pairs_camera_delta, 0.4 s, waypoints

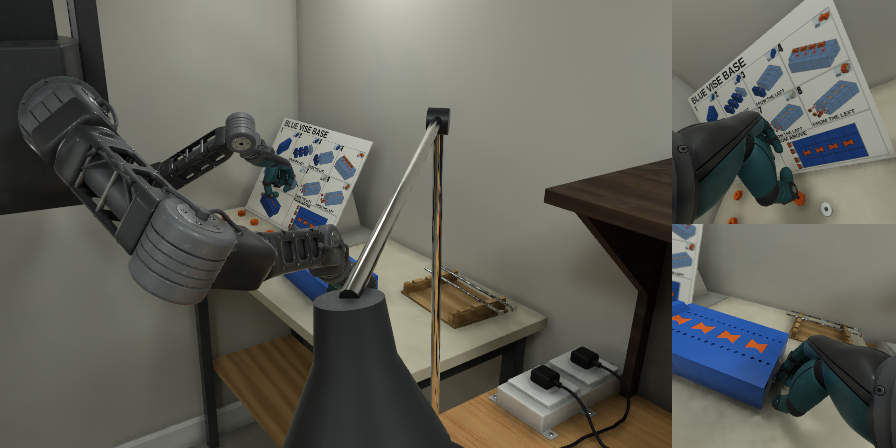R 17 160 1217, -18 76 63, 88 -17 45, 20, tips 15 29 124, 23 64 125, 6 64 125, -10 40 66. L -144 -73 1580, 5 91 41, -55 37 -75, 14, tips 18 -27 106, 17 -68 107, 6 -43 75, -10 -40 66. Base. Camera 595, 0 -94 -34

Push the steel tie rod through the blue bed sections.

R: position x=-3 y=+4 z=+4 rotation rx=+0.0 ry=-0.1 rz=+0.0 grip=+1 thumb thumb_x=+0 thumb_y=+0 thumb_z=+0 index index_x=+1 index_y=+1 index_z=+0 middle middle_x=+0 middle_y=+0 middle_z=+0 ring ring_x=+0 ring_y=+0 ring_z=+0 | L: position x=+0 y=+0 z=+0 grip=+1 thumb thumb_x=+0 thumb_y=+0 thumb_z=+0 index index_x=+0 index_y=+0 index_z=+0 middle middle_x=+0 middle_y=+0 middle_z=+0 ring ring_x=+0 ring_y=+0 ring_z=+0 | base forward=+0 left=+0 turn_left=+0.0
